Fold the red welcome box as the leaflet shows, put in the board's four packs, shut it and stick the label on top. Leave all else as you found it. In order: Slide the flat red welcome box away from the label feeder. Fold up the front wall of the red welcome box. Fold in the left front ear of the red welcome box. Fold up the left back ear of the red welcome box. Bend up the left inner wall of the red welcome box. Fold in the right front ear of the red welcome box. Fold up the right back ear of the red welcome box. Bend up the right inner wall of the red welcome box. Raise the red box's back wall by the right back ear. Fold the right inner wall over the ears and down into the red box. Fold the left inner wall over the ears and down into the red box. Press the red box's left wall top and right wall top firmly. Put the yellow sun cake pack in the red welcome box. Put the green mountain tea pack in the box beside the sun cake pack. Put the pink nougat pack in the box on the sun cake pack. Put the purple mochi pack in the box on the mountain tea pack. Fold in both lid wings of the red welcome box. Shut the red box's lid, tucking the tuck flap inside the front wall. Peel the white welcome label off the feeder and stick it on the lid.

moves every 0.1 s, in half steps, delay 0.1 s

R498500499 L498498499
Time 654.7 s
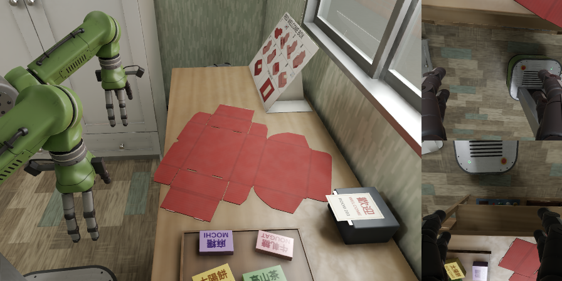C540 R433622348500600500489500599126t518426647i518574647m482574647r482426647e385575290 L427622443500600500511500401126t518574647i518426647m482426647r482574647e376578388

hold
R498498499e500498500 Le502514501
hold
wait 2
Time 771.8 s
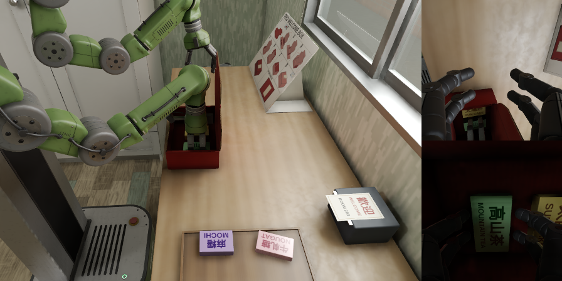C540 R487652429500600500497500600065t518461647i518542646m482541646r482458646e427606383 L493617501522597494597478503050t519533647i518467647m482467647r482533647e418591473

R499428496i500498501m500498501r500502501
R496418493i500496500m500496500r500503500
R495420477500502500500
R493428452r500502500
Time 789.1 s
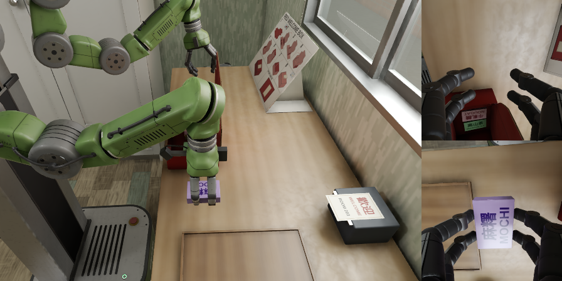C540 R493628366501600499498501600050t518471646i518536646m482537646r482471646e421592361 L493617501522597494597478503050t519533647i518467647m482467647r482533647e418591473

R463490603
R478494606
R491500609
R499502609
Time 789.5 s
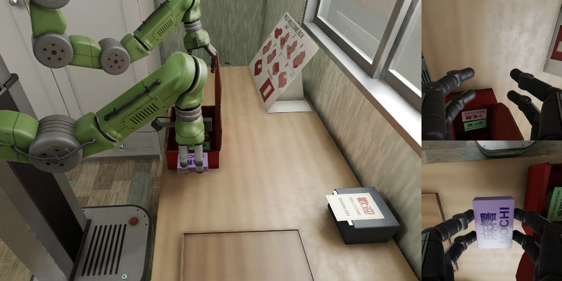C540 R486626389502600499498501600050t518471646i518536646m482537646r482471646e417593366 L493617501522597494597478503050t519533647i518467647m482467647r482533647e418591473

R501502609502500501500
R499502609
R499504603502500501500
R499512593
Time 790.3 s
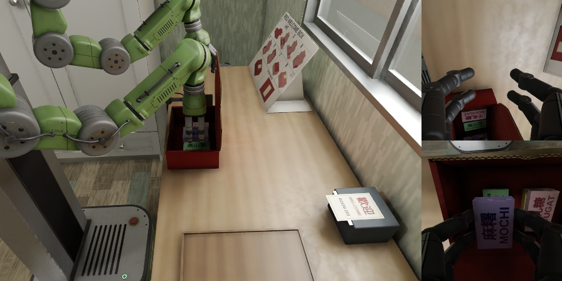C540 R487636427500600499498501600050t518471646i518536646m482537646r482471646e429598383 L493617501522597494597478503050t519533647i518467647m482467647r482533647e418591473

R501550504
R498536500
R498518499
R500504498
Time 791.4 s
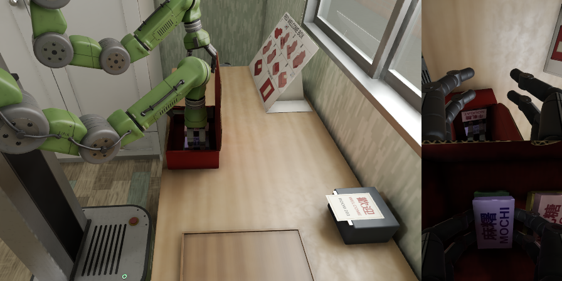C540 R487647429500600500498500600050t518471646i518536646m482537646r482471646e428604383 L493617501522597494597478503050t519533647i518467647m482467647r482533647e418591473

hold
Rt500505499i500493499m500493499r500506499
Rt500499500i500499500m500499500r500501500
Ri500501500m500501500r500499500
Rt500498500i500501500m500501500r500498500
Rt500498500i500502500m500502500r500498500
Rt500497500i500502500m500503500r500497500
Rt500490500i500508500m500508500r500490500
Ri500507500m500507500
Ri500504500m500504500
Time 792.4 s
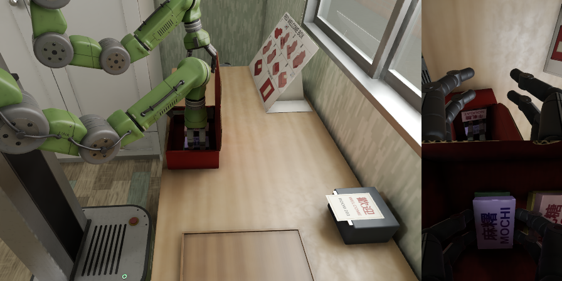C540 R487647428500600500498500600059t518465647i518541646m482541646r482466647e428604383 L493617501522597494597478503050t519533647i518467647m482467647r482533647e418591473

Ri500499500m500499500
R498480499i500497500m500496500
R497448497i500497500
R491424488499500496500
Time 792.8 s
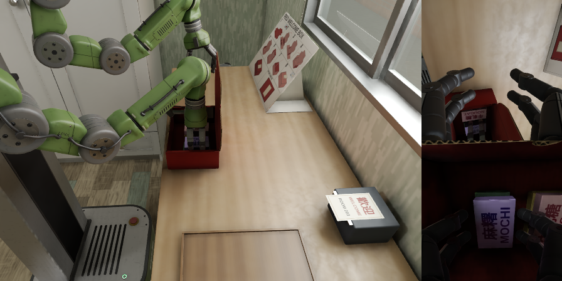C540 R487645428500600500498500600069t518459646i518544646m482544646r482459647e428604383 L493617501522597494597478503050t519533647i518467647m482467647r482533647e418591473

R480414478499498488500
R476420460499492486500i500499500
R479436437497482486500
R487450419495474487500
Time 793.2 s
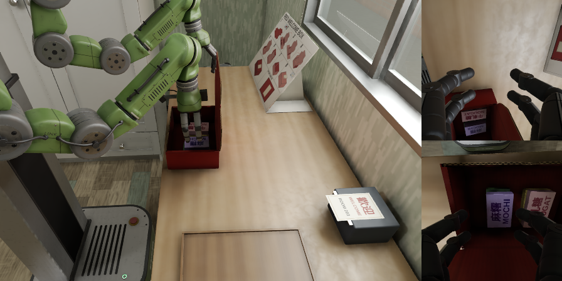C540 R484628424508600500495501600068t518459646i518542646m482542646r482459647e424598381 L493617501522597494597478503050t519533647i518467647m482467647r482533647e418591473

R491462410495468487500
R492468405493466487500
R492468405493466487500
R494468403493464487500
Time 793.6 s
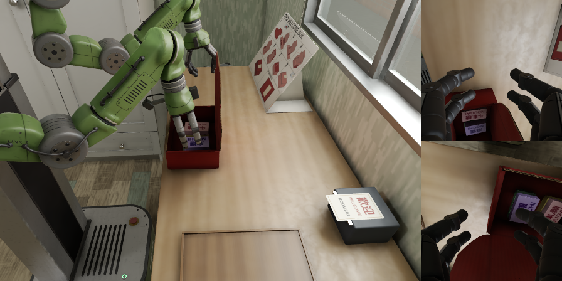C540 R483619405518598500473505596067t518459646i518542646m482542646r482459647e414596370 L493617501522597494597478503050t519533647i518467647m482467647r482533647e418591473

R492468403491464488500
R493476426493474489500
R496490464497488495500
Re475456491
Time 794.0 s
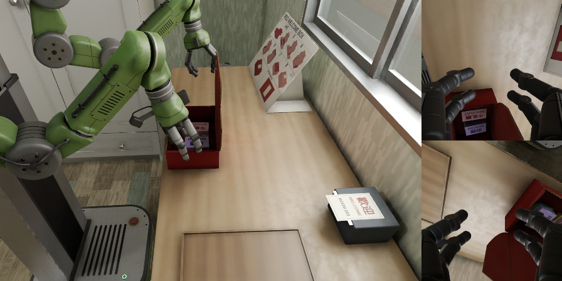C540 R482612386527596502451512586067t518459646i518542646m482542646r482459647e405595363 L493617501522597494597478503050t519533647i518467647m482467647r482533647e418591473

Re480456492
R500500500498500500500
hold
hold
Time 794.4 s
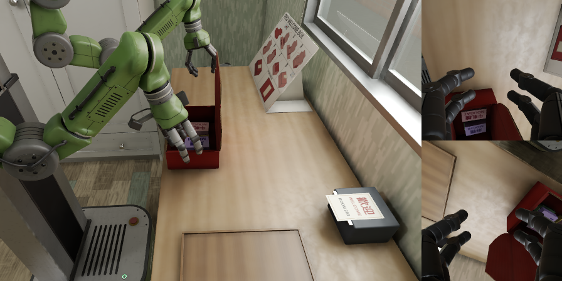C540 R482612385528596501450513586067t518459646i518542646m482542646r482459647e404595362 L493617501522597494597478503050t519533647i518467647m482467647r482533647e418591473

B498503499
B490512498
B481524497
B473534495
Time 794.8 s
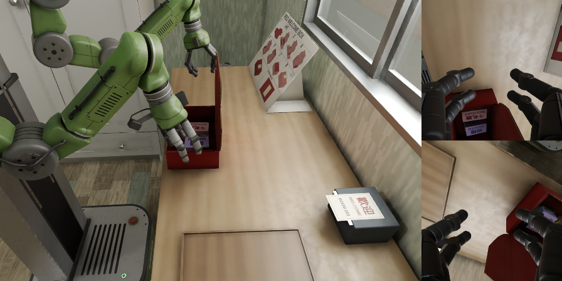C540 R481613386527596501450513586067t518459646i518542646m482542646r482459647e402595364 L492617502522597494598478502050t519533647i518467647m482467647r482533647e417591474

B467540494
B466541494
B469538495
B476530495
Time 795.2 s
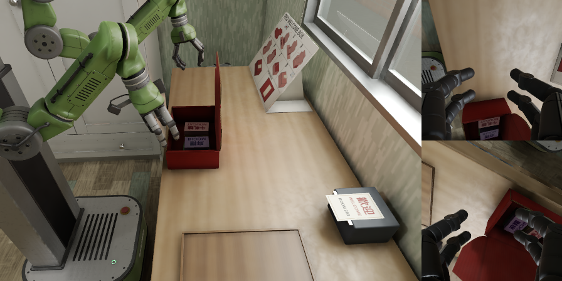C540 R464612402528596500452514586067t518459646i518542646m482542646r482459647e387595380 L478617517523597493597477501050t519533647i518467647m482467647r482533647e403591489

B485519497
hold
hold
hold
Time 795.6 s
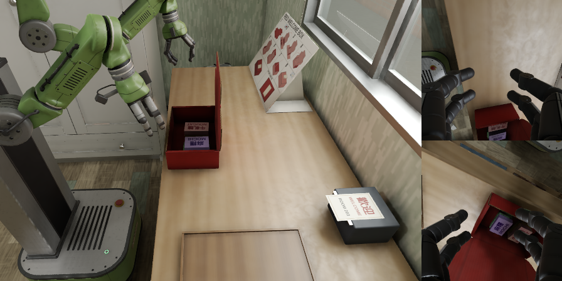C540 R456612410528596500452514587067t518459646i518542646m482542646r482459647e379595388 L471617525523597493597477500050t519533647i518467647m482467647r482533647e396591498

R499500498
hold
hold
hold
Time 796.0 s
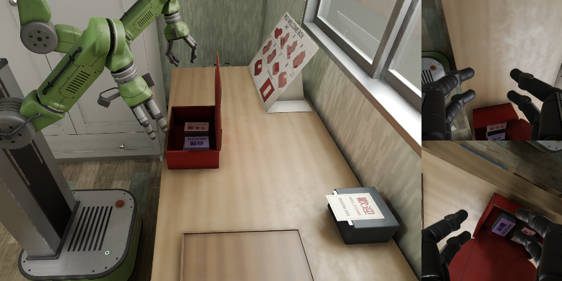C540 R458612408527596500452513587067t518459646i518542646m482542646r482459647e380595388 L472617523522597493598478500050t519533647i518467647m482467647r482533647e397591497

hold
hold
R527488487493480496500t500503500i500497500m500497500r500503500e515486502 L517482469499500502500t500497500i500504500m500504500r500497500e500502500
R556476479487460491500t500509500i500491500m500491500r500509500 L532466440497500503500t500491500i500509500m500509500r500491500
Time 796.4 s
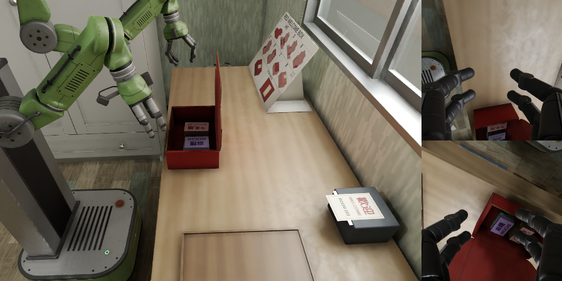C540 R458612409528596500452513587067t518459646i518542646m482542646r482459647e380595388 L472617524522597493597478500050t519533647i518467647m482467647r482533647e397591498

R566472476487454491500t500512500i500488500m500488500r500512500 L537460430495500503500t500488500i500512500m500512500r500488500
R568472476485454491500t500512500i500488500m500488500r500512500 L537462430495500503500t500491500i500508500m500508500r500492500
R566470476488454493500t500512500i500488500m500488500r500512500 L538460432495500503500t500492498i500512497m500512497r500489497
R563468479491452496500t500511500i500488500m500488500r500512500 L537460430495500503500t500498500i500502500m500502500r500498500
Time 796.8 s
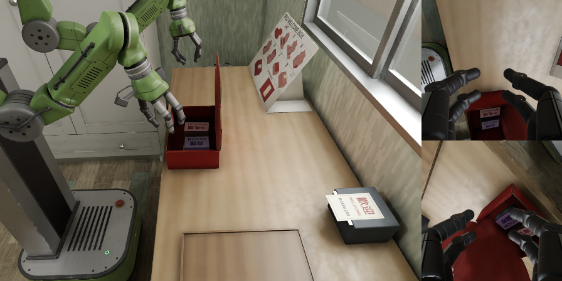C540 R472607404533595500428524565046t518470647i518532647m482532647r482469647e389590389 L480609510520598490598480501030t519523647i518477647m482477647r482523647e403585495

R561468482494452502500t500502499i500497499m500497499r500503499 L535462431495500503500t500495499i500507498m500507498r500493498
R560468484497454505500t500506499i500491498m500491498r500509498 L536462433495500503500t500487496i500517494m500517494r500483494
R559470487500454508500t500503500i500497500m500497500r500503500 L538462432495500503500t500499500i500503500m500502500r500498500
R559468489501452512500t500503500i500497500m500497500r500503500 L538462432495498503500i500495502m500495502r500504502
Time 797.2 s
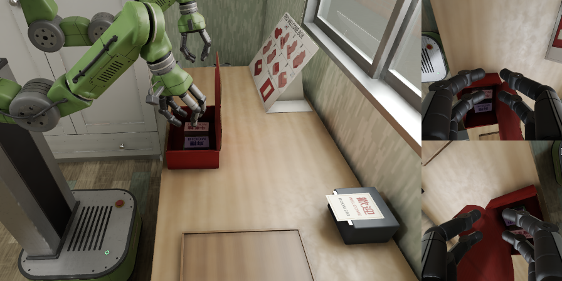C540 R486600400530595507410525535029t518478646i518523646m482523646r482478646e402582389 L488601495516598487599484501014t519516645i518486645m482486645r482515644e411576491

R557470489502454516500t500505499i500493499m500493499r500507499 L536468439495498505500t500507503r500510504
R554478492502460516500t500499500i500501500m500501500r500500501 L536480449496500507500
R551500499503474520500t500503499i500496499m500496499r500504499 L538502465497500511500
R545520507501488520500t500498501i500502501m500502501r500497501 L535520483498500515500
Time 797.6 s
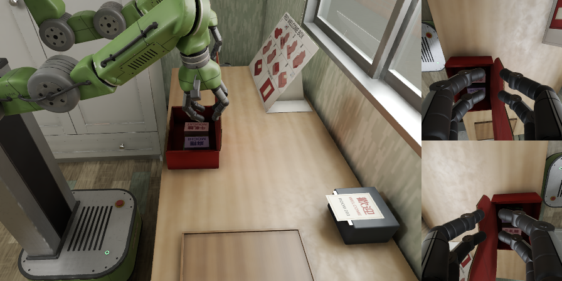C540 R498595398514598516401513503018t518483646i518517645m482517645r482484646e420567387 L497595481511598484599489503021t519519647i518482646m482482646r482518646e420567487

R526516505501496512500 L519516495499500511500
Ri500502501 Le504466501
L494496500
R492496500 Le496472501
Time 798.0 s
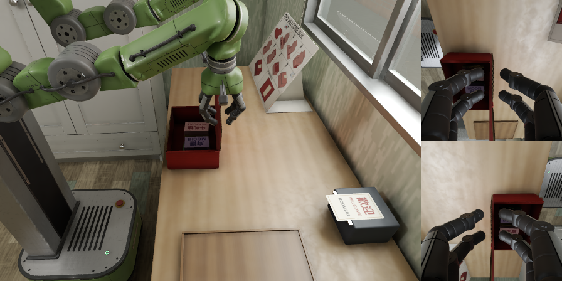C540 R505598399502598518400503497021t518481646i518518646m482518646r482482646e429561387 L503598479503598483600497503022t519519647i518481646m482481646r482519646e427563487

hold
hold
R502502501 L501502502
R501500504 L499500504
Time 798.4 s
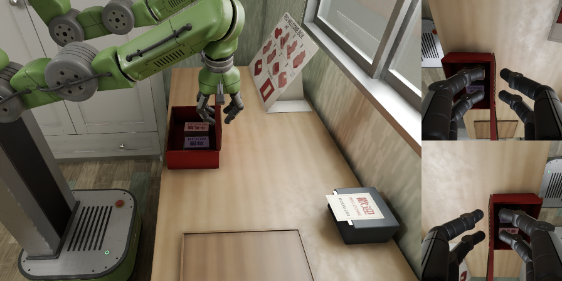C540 R504598399503598518400503497021t518481646i518519646m482518646r482482646e429562387 L502598479504598483600497503022t519519647i518481646m482481646r482519646e427563487

R497498503
L496496501500500500500
hold
hold
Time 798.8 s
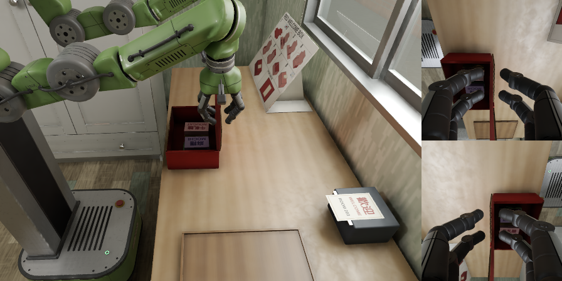C540 R504598400503598518400503497021t518481646i518519646m482518646r482482646e429562387 L502598479504598483600497503022t519519647i518481646m482481646r482519646e427563487

R501522504499500504500 L503524495501500504500
R504546509498500509500 L506548490500500506500e514508496
R504554509 L506554490499500504500e503506497
R500546508e505518503 L502544493501500502500e501514498
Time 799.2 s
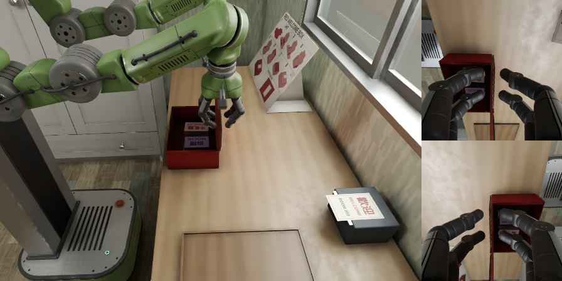C540 R505603401499599517400500497021t518481646i518519646m482518646r482482646e431563387 L503603478501598483600500503022t519519647i518481646m482481646r482519646e428564486

R495526505 L497524495
L495504497
hold
hold
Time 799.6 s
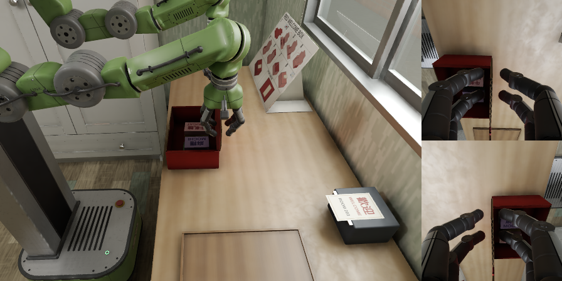C540 R505610402499599517400499497021t518481646i518519646m482518646r482482646e430566388 L503610477500599483600501503022t519519647i518481646m482481646r482519646e428566486

Re510508499
L498500501
R498498499500502500500t500505500i500496500m500496500r500505500 Lt500495500i500505500m500505500r500495500
R496498499500504500500 L496498501500498500500
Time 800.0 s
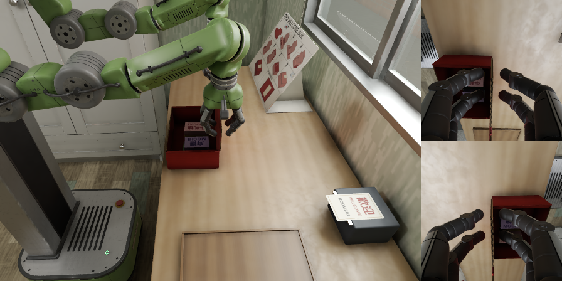C540 R505610402499599517400500497021t518481646i518519646m482518646r482482646e431567388 L503610477500599483600501503022t519519647i518481646m482481646r482519646e428567486

R496498501500504500500i500496500 L496498501500496500500t500495500
R498498501500504500500t500505500i500496500m500496500r500505500 L498498501500496500500t500495500i500505500m500505500r500495500
R498498501500506500500t500505500i500496500m500496500r500505500 L498498499500494500500t500495500i500505500m500505500r500495500
R496500499500508500500i500496500m500496500 L496500499499492498500t500495500i500505500m500505500r500495500
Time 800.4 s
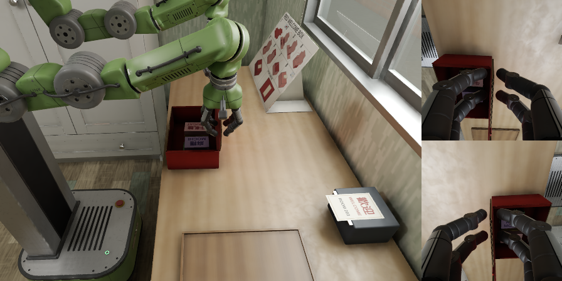C540 R505610402499599517400499500012t518487646i518515646m482514646r482487646e431567388 L503610477500599483600501505011t519513647i518486647m482486646r482514646e428567486

R492500500501514498500t500505500i500495500m500496500r500505500 L491500498499484498500t500495500i500505500m500505500r500495500
R486498502501528498500t500505500i500496500m500496500r500505500 L487498497499472498500t500495500i500505500m500505500r500495500
R480498501501538496500t501500500i500495500m500496500r500505500 L481498497499464496500t500500499i500505500m500500499r500495500
R478500504501542496500t500499500i500495500m500501500r500504500 L479498497498458494500t500496498i500504498m500505498r500496498
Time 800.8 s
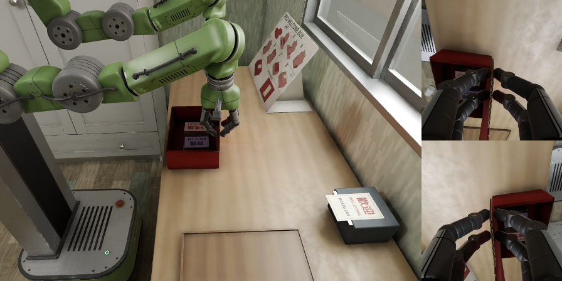C540 R504610402503598517401500513002t518492647i518510646m482511647r482492647e428570388 L502610477503598483598500518001t519508647i518491647m482490647r482508647e425568486

R478500504501542496500t500502499i500497500m500499499r500501500 L478500495498456494500t500489495i500512494m500515493r500488494
R480500503501544496500t500511496i500492496m500490496r500508496 L480500495499456496500t500481491i500518489m500524488r500482489
R481502505501544498500t500517492i500485491m500480491r500517490 L481500492499456496500t500480490i500520489m500527486r500481489
R479502508503544497500t500521490i500479487m500473486r500523486 L481500491497456497500
